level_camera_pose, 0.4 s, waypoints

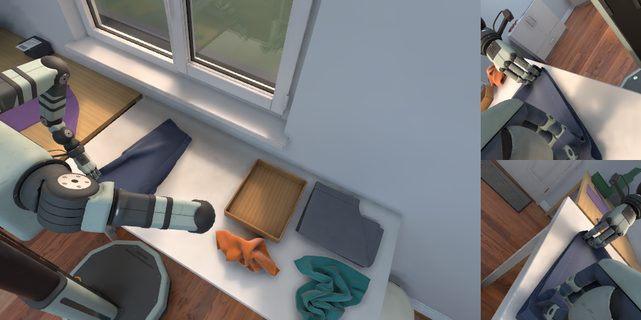R -387 1004 475, -3 100 3, -74 -4 67, 0, tips 14 36 103, 17 48 106, 4 46 105, -11 44 102. L -550 1005 627, 2 100 -2, -76 3 65, 1, tips 13 -35 103, 18 -48 106, 2 -48 105, -11 -45 102. Base. Camera 1028, 5 80 60, 100 -7 0
R403751369497600503426496567000t500500500i500500500m500500500r500500500 L362751407502600498424503565001t500500500i500500500m500500500r500500500 B500500500

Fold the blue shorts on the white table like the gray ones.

R405751367498600502426497567016t497487502i500507499m500507500r500509500 L360752409502600499424502565017t499513501i500494499m502493500r501491499
